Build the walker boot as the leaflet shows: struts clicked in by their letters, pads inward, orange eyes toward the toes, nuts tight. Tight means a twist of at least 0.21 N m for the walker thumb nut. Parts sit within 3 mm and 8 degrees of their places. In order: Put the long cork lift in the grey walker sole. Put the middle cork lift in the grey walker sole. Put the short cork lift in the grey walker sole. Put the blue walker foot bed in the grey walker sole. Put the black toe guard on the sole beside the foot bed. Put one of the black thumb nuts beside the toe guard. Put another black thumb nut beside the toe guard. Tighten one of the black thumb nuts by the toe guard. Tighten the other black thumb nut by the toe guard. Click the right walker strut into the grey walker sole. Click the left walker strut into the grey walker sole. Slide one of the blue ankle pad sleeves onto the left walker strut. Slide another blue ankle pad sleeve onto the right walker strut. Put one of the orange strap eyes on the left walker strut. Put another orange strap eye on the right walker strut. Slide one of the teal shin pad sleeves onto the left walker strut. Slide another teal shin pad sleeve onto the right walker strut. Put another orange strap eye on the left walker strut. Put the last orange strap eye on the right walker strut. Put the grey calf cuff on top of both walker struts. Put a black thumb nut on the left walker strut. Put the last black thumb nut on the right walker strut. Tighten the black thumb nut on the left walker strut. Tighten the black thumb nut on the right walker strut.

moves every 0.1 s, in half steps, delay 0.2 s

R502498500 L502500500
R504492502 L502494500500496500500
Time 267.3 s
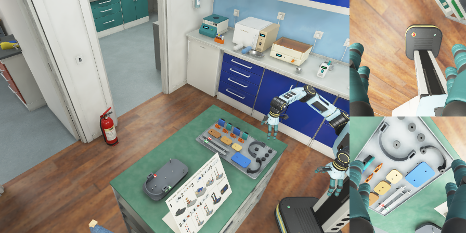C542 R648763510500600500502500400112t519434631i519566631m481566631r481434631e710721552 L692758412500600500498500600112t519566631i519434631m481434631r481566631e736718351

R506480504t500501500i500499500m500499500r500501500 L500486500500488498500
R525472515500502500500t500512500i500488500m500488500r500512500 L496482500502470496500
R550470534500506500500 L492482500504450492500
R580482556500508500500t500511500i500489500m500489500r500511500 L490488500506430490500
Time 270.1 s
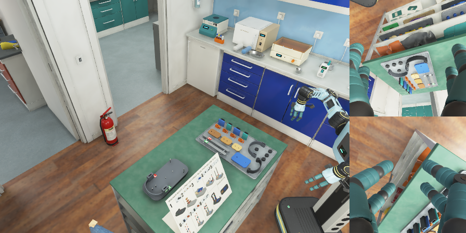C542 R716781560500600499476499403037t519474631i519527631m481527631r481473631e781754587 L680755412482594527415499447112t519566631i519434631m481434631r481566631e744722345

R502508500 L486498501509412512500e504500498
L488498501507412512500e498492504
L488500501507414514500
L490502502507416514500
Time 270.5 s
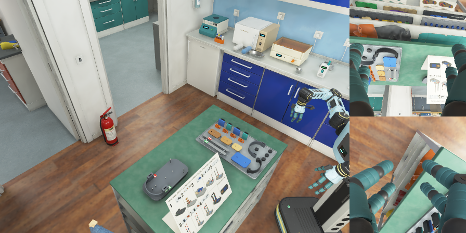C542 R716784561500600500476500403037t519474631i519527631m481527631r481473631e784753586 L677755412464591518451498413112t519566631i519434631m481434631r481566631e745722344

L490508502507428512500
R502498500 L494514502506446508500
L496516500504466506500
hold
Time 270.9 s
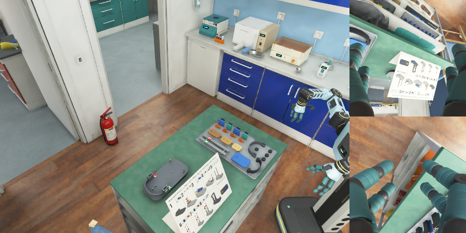C542 R717784561500600500476500403037t519474631i519527631m481527631r481473631e784753586 L675755412453588504488499401112t519566631i519434631m481434631r481566631e744719346

hold
hold
hold
hold
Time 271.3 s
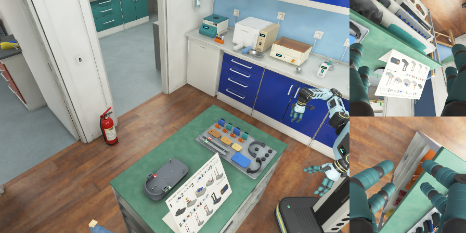C542 R716784561500600500476500403037t519474631i519527631m481527631r481473631e784753586 L675757412451587500499500400112t519566631i519434631m481434631r481566631e743718348

hold
hold
R504498498 L504500498
L506500498
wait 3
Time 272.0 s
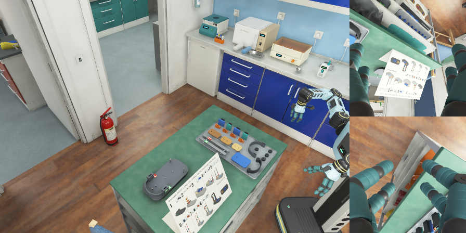C542 R717784561500600500476500403037t519474631i519527631m481527631r481473631e785753586 L675757412451587500499500400112t519566631i519434631m481434631r481566631e743718347

hold
B499496503
B497488507
B495478513
B492469518
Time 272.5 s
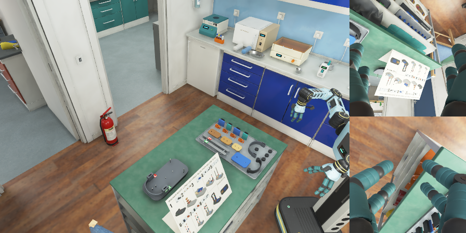C542 R716783561500600500476500403037t519474631i519527631m481527631r481473631e784753586 L675757411451587500499500400112t519566631i519434631m481434631r481566631e743718348

B491460523
B489453527
B488446530
B487441534
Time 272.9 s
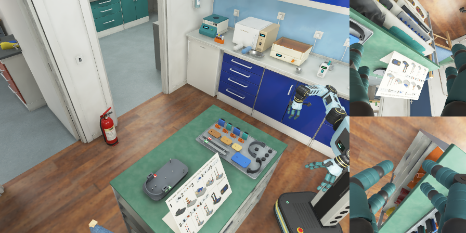C542 R714783573500600500483500401037t519474631i519527631m481527631r481473631e779753603 L682757421451587497506500400112t519566631i519434631m481434631r481566631e754718362

B486437536
B486434538
B485432539
B485432540
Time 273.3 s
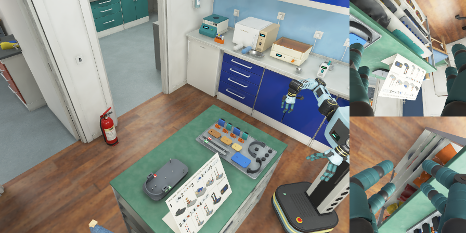C542 R707784591500600500493500400037t519474631i519527631m481527631r481473631e770753627 L691757437452587492516500401112t519566631i519434631m481434631r481566631e769718385

B485433539
B486435537
B487439535
B488444532
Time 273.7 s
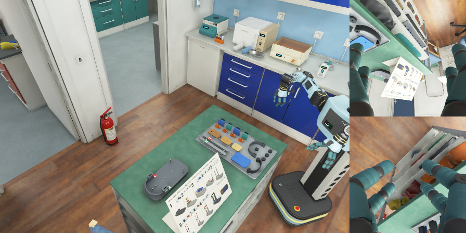C542 R700784608500600500503500400037t519474631i519527631m481527631r481473631e760753647 L699757453453587487525500403112t519566631i519434631m481434631r481566631e780718405

B489450529
L502500494 B490457525
B492465521
B494474515
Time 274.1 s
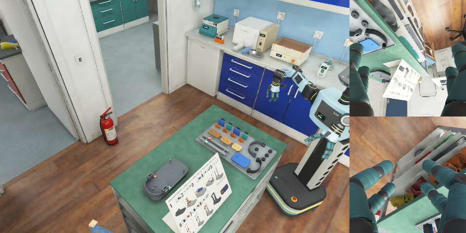C542 R690784624500600500512500401037t519474631i519527631m481527631r481473631e744753671 L704757470454587483535499406112t519566631i519434631m481434631r481566631e791718433

B496483510
B498492504
B499496502
B500495501
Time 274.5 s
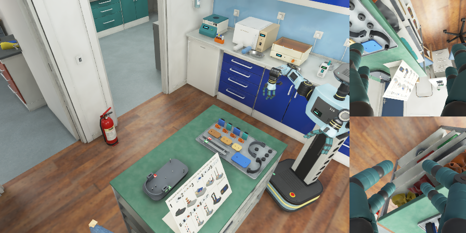C542 R686784629500600500515500401037t519474631i519527631m481527631r481473631e739753677 L706757475455587481538499407112t519566631i519434631m481434631r481566631e793718441

B501489503
B502484504
B502478506
B502474507
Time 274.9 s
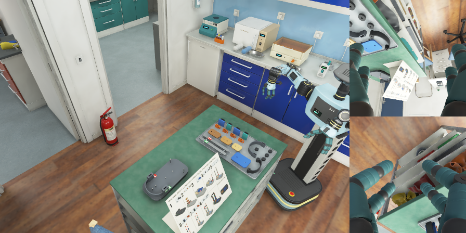C542 R685783630500600500516500401037t519474631i519527631m481527631r481473631e737753681 L705757477455587481538500408112t519566631i519434631m481434631r481566631e792718445

R502500502 B502469508
B503465509
B503460510
B504456511
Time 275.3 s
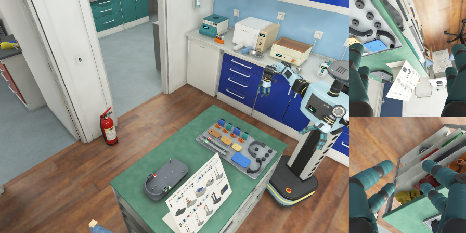C542 R677784639500600500518500402037t519474631i519527631m481527631r481473631e728753690 L701757486456587480540500409112t519566631i519434631m481434631r481566631e789718456

B504452512
B505448513
B505445514
B505442515
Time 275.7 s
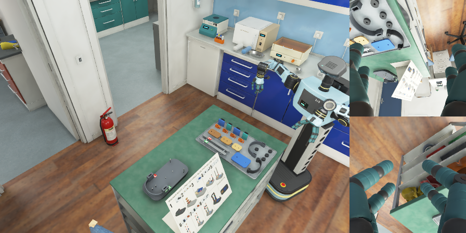C542 R667784651500600500521500402037t519474631i519527631m481527631r481473631e718753701 L695757498456587479543500410112t519566631i519434631m481434631r481566631e785718468

B505439516
B506436517
B506434518
B506432518
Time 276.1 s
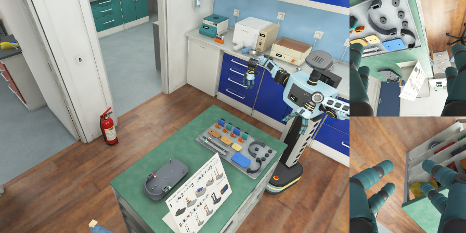C542 R649784669500600500526500403037t519474631i519527631m481527631r481473631e696753724 L685757518457587477547500412112t519566631i519434631m481434631r481566631e775718495

B506430518
B507428518
B507428519
B507427519
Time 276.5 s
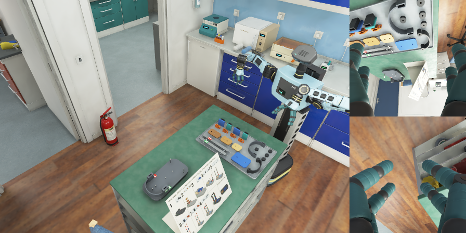C542 R632784684500600500530500405037t519474631i519527631m481527631r481473631e680753738 L675757535458587475551500414112t519566631i519434631m481434631r481566631e767718513

B506427519
B506427518
B507428518
B507429518
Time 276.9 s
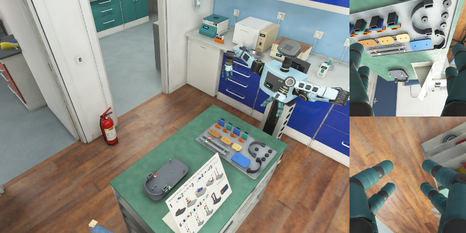C542 R608784704500600500536500407037t519474631i519527631m481527631r481473631e649753763 L660757558460587472556500417112t519566631i519434631m481434631r481566631e752718544

B506430519
B506431518
B506433517
B506435517
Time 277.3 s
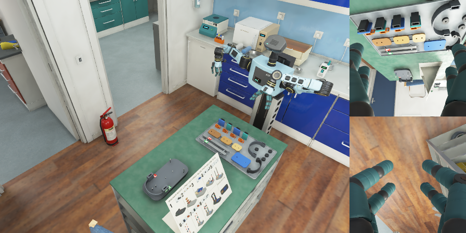C542 R589784718500600500540500408037t519474631i519527631m481527631r481473631e631753777 L647757574461587470560500420112t519566631i519434631m481434631r481566631e742718562

B506438516
B505440516
B505444515
B505447514
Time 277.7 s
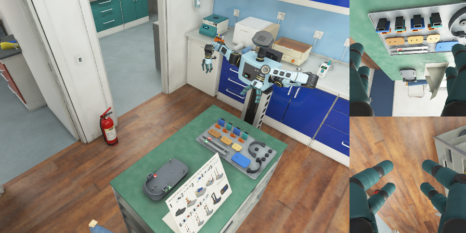C542 R569784732500600500544500410037t519474631i519527631m481527631r481473631e607753793 L634757591463587469564500423112t519566631i519434631m481434631r481566631e729718583

B504451512
B504454511
B503459511
B503463510
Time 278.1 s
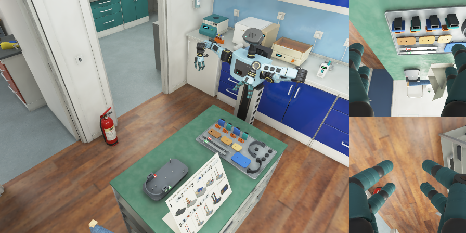C542 R551784743500600500548500412037t519474631i519527631m481527631r481473631e584753807 L621757605464587467567500426112t519566631i519434631m481434631r481566631e715718604

B503468509
B503472507
B502477506
B501482504
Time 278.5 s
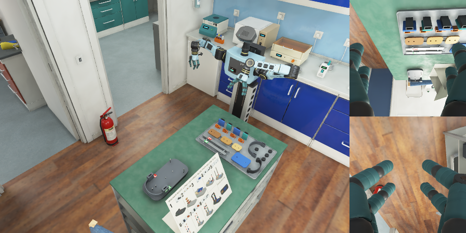C542 R539784749500600500550500414037t519474631i519527631m481527631r481473631e571753814 L614757613465587466569500428112t519566631i519434631m481434631r481566631e707718614

B501487503
B500492502
B501495501
B505493500
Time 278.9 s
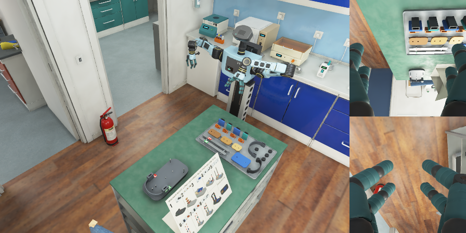C542 R535784752500600500551500414037t519474631i519527631m481527631r481473631e566753817 L610757616465587466570499428112t519566631i519434631m481434631r481566631e704718618

B512485500
B521474500
B528464500
L486500503500500498500 B534456500
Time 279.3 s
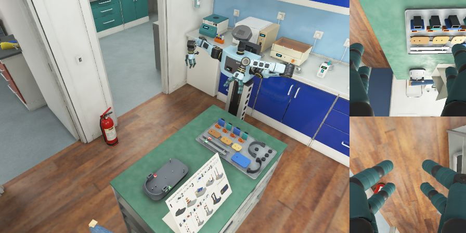C542 R531783752500600500551500414037t519474631i519527631m481527631r481473631e562753818 L607757616465587466570500428112t519566631i519434631m481434631r481566631e700718619

B538450500
B541447499
B541448499
B539451500
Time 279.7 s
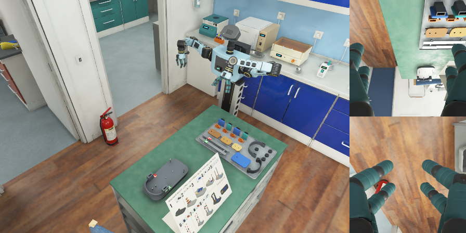C542 R503784755500600500551500414037t519474631i519527631m481527631r481473631e534753821 L579757620465587466570500428112t519566631i519434631m481434631r481566631e672718622

B535455500
B530462500
B522471500
B514482500
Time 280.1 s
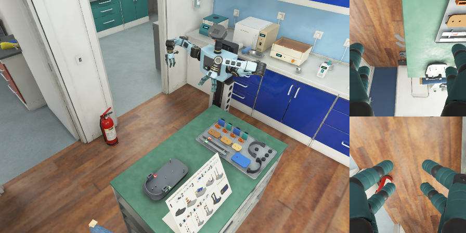C542 R481784757500600500551500414037t519474631i519527631m481527631r481473631e515753823 L557757622466588466570499428112t519566631i519434631m481434631r481566631e653718624

hold
hold
hold
hold
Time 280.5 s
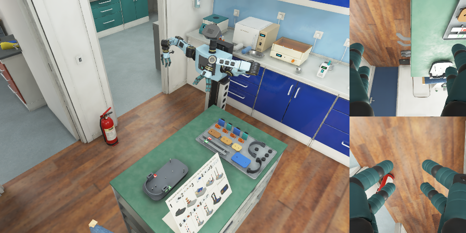C542 R474784759500600500551500414037t519474631i519527631m481527631r481473631e505753824 L549757623466588466570499428112t519566631i519434631m481434631r481566631e643719625

hold
hold
hold
hold
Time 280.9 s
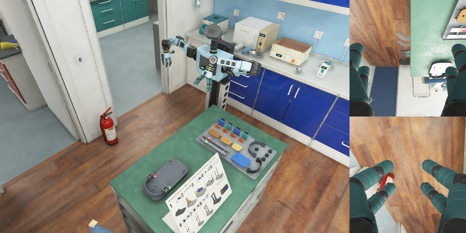C542 R474784758500600500551500414037t519474631i519527631m481527631r481473631e505753824 L549757623466588466570500428112t519566631i519434631m481434631r481566631e643718625

L506498500
L504488498500502500500
L504480492500506498500t500494500i500506500m500506500r500494500
L511480472502518494500t500488500i500512500m500512500r500488500
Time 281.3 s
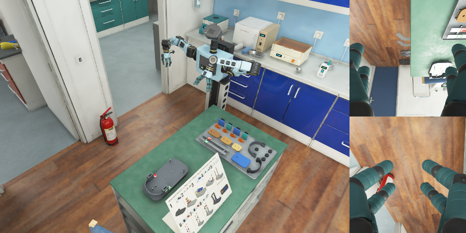C542 R474784758500600500551500414037t519474631i519527631m481527631r481473631e505753824 L550757623465587466569500428112t519566631i519434631m481434631r481566631e643718625

L522492449506534490500t500488500i500512500m500512500r500488500
L534518423509550486500t500489500i500511500m500511500r500489500
L538542404511562482500t500489500i500511500m500511500r500489500
L543562394509570478500t500489500i500511500m500511500r500489500
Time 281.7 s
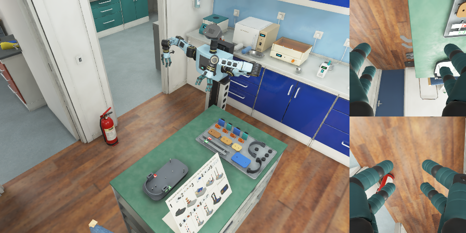C542 R474784758500600500551500414037t519474631i519527631m481527631r481473631e505753824 L552755616465590474557499418091t519553631i519446631m481446631r481554631e646723624

L543570390507574476500t500489500i500511500m500511500r500489500
L543574390503574476500t500489500i500511500m500511500r500489500
L543574392501574476500t500489500i500511500m500511500r500489500e479516485
L541574392499574476500t500495500i500510500m500510500r500490500e467506484
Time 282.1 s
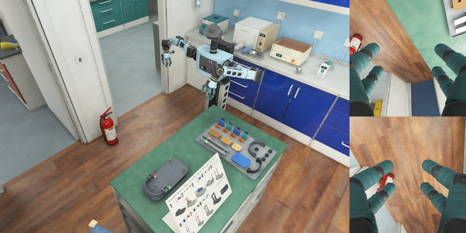C542 R474784758500600500551500414037t519474631i519527631m481527631r481473631e505753824 L559766599470595493520499402066t519540631i519458631m481458631r481542631e648731621

L541574392497574476500t500495500i500505500m500505500r500495500e453500482
L541574392493574476500t500499500i500501500m500501500r500499500
L541574392491574476500t500494499i500506499m500506499r500494499
L541576396487574477500t500499500i500501500m500501500r500499500
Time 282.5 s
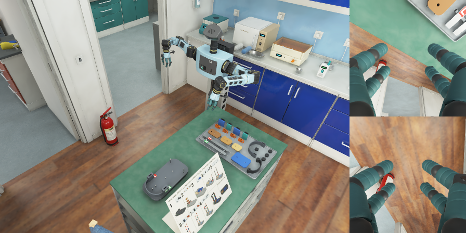C542 R474784758500600500551500414037t519474631i519527631m481527631r481473631e505753824 L566778581482598504478500403051t519533631i519466631m481466631r481534631e641732618

L539578400487570479500t500495499i500508499m500508499r500492499
L534578417487560481500t500501500i500499500m500499500r500501500
L527578435489546485500i500499500m500499500r500501500
L516566461490528492500i500498500m500498500r500502500
